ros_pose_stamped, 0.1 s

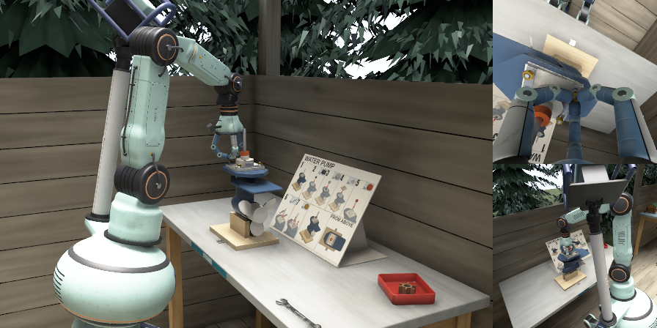R 305 132 996, 1 -1 -100, 13 99 0, 8, tips 0 -12 131, 11 6 131, -10 6 132. Base. Camera -430 -1376 1313, 46 87 -20, 88 -47 0
pose: {position: {x: 0.3052, y: 0.1322, z: 0.9961}, orientation: {x: 0.063, y: 0.998, z: -0.002, w: 0.003}}
gripper: {position: 0.0080}
thumb: {thumb_x: 0.0000, thumb_y: -0.0119, thumb_z: 0.1314}
index: {index_x: 0.0106, index_y: 0.0061, index_z: 0.1314}
middle: {middle_x: -0.0103, middle_y: 0.0057, middle_z: 0.1315}
base: {forward: 0.0000, left: 0.0000, turn_left: 0.000}

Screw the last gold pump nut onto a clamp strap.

pose: {position: {x: 0.3052, y: 0.1322, z: 0.9931}, orientation: {x: 0.063, y: 0.998, z: -0.002, w: 0.004}}
gripper: {position: 0.0000}
thumb: {thumb_x: 0.0000, thumb_y: -0.0072, thumb_z: 0.1286}
index: {index_x: 0.0030, index_y: 0.0018, index_z: 0.1265}
middle: {middle_x: -0.0029, middle_y: 0.0020, middle_z: 0.1268}
base: {forward: 0.0001, left: 0.0000, turn_left: 0.000}
